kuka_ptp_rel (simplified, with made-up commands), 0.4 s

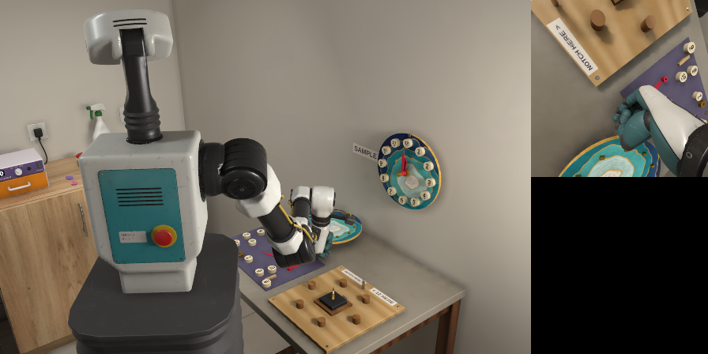R joints 23 19 69 21 -87 -146, 495 -420 820, 55 -35 -76, -54 55 -64, 0, tips 21 45 81, 20 45 119, 4 48 120, -13 56 122, -22 38 62. Torso joints 439. Base. Camera -921 -240 1729, 91 1 -41, -1 -100 -4

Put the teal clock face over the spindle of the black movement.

PTP_REL {A1 5.01, A2 -0.99, A3 -7.74, A4 -1.41, A5 2.44, A6 -2.01}
